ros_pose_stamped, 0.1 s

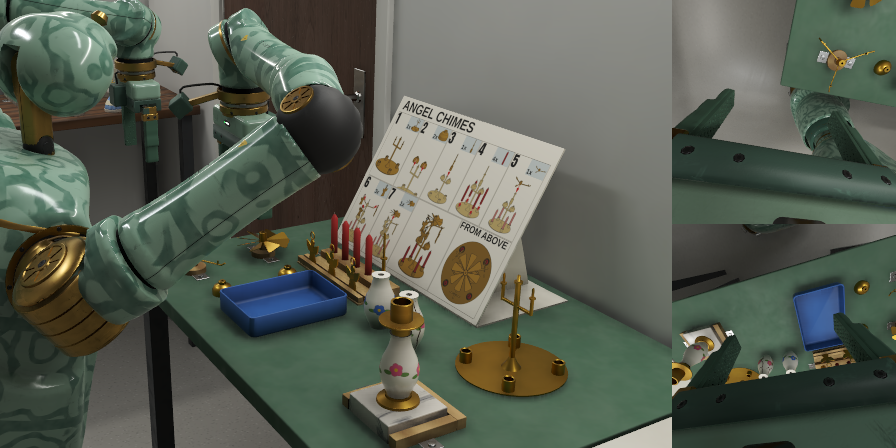R 409 -47 231, 0 0 -100, 0 100 0, 110. L 390 366 202, 0 0 -100, 0 -100 0, 110. Base. Camera -64 -1156 636, 46 82 -35, 88 -48 1
right_pose: {position: {x: 0.4091, y: -0.0469, z: 0.2310}, orientation: {x: 0.000, y: -1.000, z: 0.000, w: 0.001}}
right_gripper: {position: 0.1100}
left_pose: {position: {x: 0.3895, y: 0.3663, z: 0.2025}, orientation: {x: 1.000, y: 0.000, z: 0.000, w: 0.000}}
left_gripper: {position: 0.1100}
base: {forward: 0.0000, left: 0.0000, turn_left: 0.000}

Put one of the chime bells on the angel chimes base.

right_pose: {position: {x: 0.4091, y: -0.0471, z: 0.2309}, orientation: {x: 0.000, y: -1.000, z: 0.000, w: 0.001}}
left_pose: {position: {x: 0.3897, y: 0.3661, z: 0.2024}, orientation: {x: 1.000, y: 0.000, z: 0.000, w: 0.000}}
base: {forward: 0.0220, left: 0.0283, turn_left: 0.015}
